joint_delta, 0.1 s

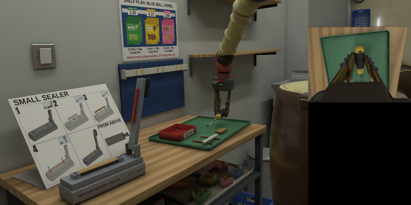R joints 18 67 9 55 0 39 47, 819 -254 74, 17 -6 -98, -89 -43 -13, 33. Torso joints 354. Camera -318 636 380, 90 -41 -17, -42 -90 -5

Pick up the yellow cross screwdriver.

R498417546590499368448497
